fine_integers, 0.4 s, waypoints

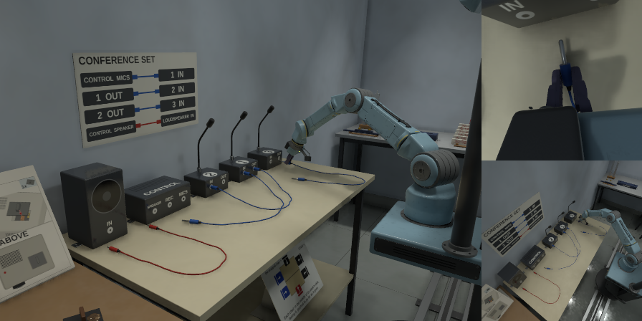R 741 -258 47, 43 0 -90, 1 -100 1, 13. Base. Camera -126 1347 568, 56 -78 -27, -81 -58 0
74134,-25763,4651,30594,248,6901,1334,0,0,0

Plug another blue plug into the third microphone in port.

74745,-25036,4760,30584,14,6919,48,3,0,0
